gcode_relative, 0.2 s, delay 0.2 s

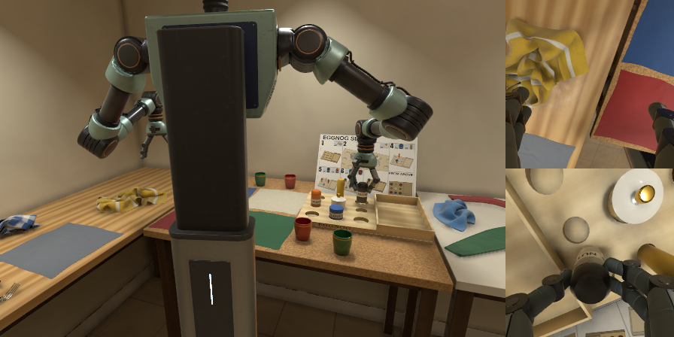R 359 -487 103, 0 -1 -100, 62 78 -1, 32, tips 0 -26 145, 12 24 147, -12 24 146. L 406 357 224, 0 0 -100, 0 -100 0, 126, tips 0 75 145, 12 -74 147, -12 -74 147. Base. Camera -780 -185 510, 95 11 -28, 11 -99 -2

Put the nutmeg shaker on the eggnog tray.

T1 G91 G1 X-16.6 Y2.2 Z-2.3 A0.0 B0.0 C0.0 S17.7
